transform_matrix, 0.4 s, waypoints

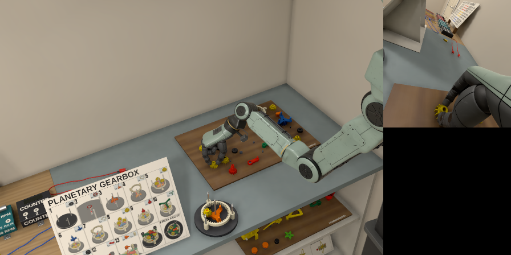R 594 321 36, -6 8 -99, 33 94 5, 4, tips 20 38 149, 22 71 150, 8 52 85, -13 48 75. Base. Camera -620 694 1271, 75 -18 -64, -30 -95 -8
matrix: -0.943 0.327 -0.062 0.594 0.322 0.943 0.078 0.321 0.084 0.053 -0.995 0.036; gripper: 0.004; thumb: 0.020 0.038 0.149; index: 0.022 0.071 0.150; middle: 0.008 0.052 0.085; ring: -0.013 0.048 0.075
base: 0.000 0.000 0.000

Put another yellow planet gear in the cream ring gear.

matrix: -0.943 0.327 -0.063 0.589 0.322 0.943 0.078 0.322 0.085 0.054 -0.995 0.056; gripper: 0.000; thumb: 0.020 0.042 0.148; index: 0.022 0.066 0.149; middle: 0.008 0.053 0.081; ring: -0.013 0.049 0.072
